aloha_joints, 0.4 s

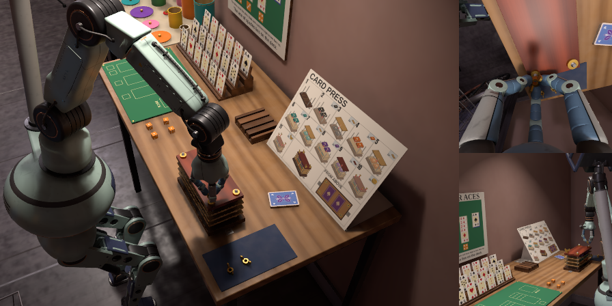R joints 57 17 102 11 57 -15, 251 -386 164, 1 3 -100, 67 -74 -2, 10, tips 0 -15 146, 12 7 146, -9 6 146. Torso joints 228. Base. Camera -50 -1092 1079, 32 63 -71, 89 -45 0
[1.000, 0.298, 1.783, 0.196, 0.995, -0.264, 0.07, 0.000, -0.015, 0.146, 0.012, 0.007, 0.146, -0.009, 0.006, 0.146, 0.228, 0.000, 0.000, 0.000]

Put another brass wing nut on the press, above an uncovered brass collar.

[1.003, 0.335, 1.785, 0.213, 0.971, -0.282, 0.00, 0.001, -0.006, 0.142, 0.001, -0.001, 0.140, -0.001, 0.002, 0.142, 0.228, 0.000, 0.000, 0.000]
